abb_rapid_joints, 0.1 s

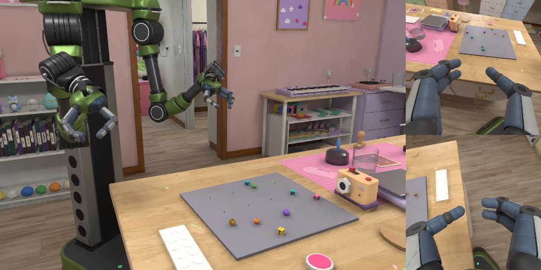R joints 38 10 133 39 -98 98, 508 -471 237, 51 -43 -74, -64 -77 0, 27, tips 0 -23 130, 12 21 131, -12 21 131. L joints 13 2 130 71 -102 60, 538 139 226, 75 -44 -50, -50 -87 0, 44, tips 0 31 145, 12 -30 146, -12 -30 146. Torso joints 551. Base. Camera 1165 -953 467, -53 80 -28, 84 55 -2
T_ROB_R: MoveAbsJ [38.4,10.2,132.9,39.3,-97.7,97.8], vmax, fine, tool0;
T_ROB_R: g_MoveTo 27.0;
T_ROB_R: Set_thumb [0.0,-22.7,129.6];
T_ROB_R: Set_index [11.5,21.4,130.9];
T_ROB_R: Set_middle [-11.5,21.4,130.9];
T_ROB_L: MoveAbsJ [12.8,2.0,129.5,70.9,-102.4,60.3], vmax, fine, tool0;
T_ROB_L: g_MoveTo 44.3;
T_ROB_L: Set_thumb [0.0,31.4,145.1];
T_ROB_L: Set_index [11.5,-30.1,146.3];
T_ROB_L: Set_middle [-11.5,-29.9,146.4];
Set_torso [551.0];
Set_base [0.0,0.0,0.0];

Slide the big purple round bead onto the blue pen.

T_ROB_R: MoveAbsJ [37.7,10.3,132.9,38.7,-97.6,98.1], vmax, fine, tool0;
T_ROB_R: g_MoveTo 26.7;
T_ROB_R: Set_thumb [0.0,-22.8,129.5];
T_ROB_R: Set_index [11.5,22.0,131.0];
T_ROB_R: Set_middle [-11.5,22.0,131.0];
T_ROB_L: MoveAbsJ [13.1,2.2,128.9,71.1,-102.4,60.0], vmax, fine, tool0;
T_ROB_L: g_MoveTo 44.2;
T_ROB_L: Set_thumb [0.0,31.5,145.1];
T_ROB_L: Set_index [11.5,-30.5,146.2];
T_ROB_L: Set_middle [-11.5,-30.4,146.4];
Set_base [9.0,6.4,0.6];
